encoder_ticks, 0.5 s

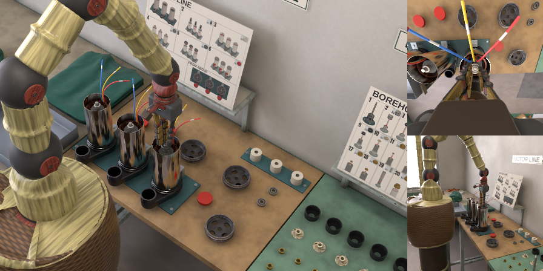R joints 8 2 40 110 0 28 -9, 448 -60 255, 0 0 -100, 0 -100 0, 15. Torso joints 387. Base. Camera -481 -851 1594, 56 39 -73, 60 -80 4
2143,2067,2508,3299,2047,2364,1951,15,387,0,0,2048

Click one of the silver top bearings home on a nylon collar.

2143,2076,2516,3295,2047,2350,1951,14,387,0,0,2048
